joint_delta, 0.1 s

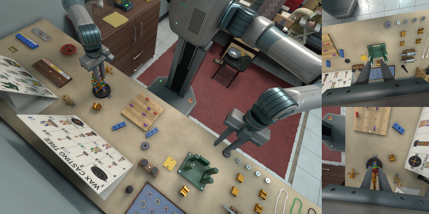R joints 86 38 -83 103 -96 96 -25, 624 -196 1012, 3 -4 -100, 100 -1 3, 21. L joints 108 70 -97 108 -91 85 -143, 605 455 1120, 26 0 -97, 0 100 0, 35. Torso joints 759. Base. Camera 906 287 1696, -44 -18 -88, -58 81 12

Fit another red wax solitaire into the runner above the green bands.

R499499500499499499500479 B500500500
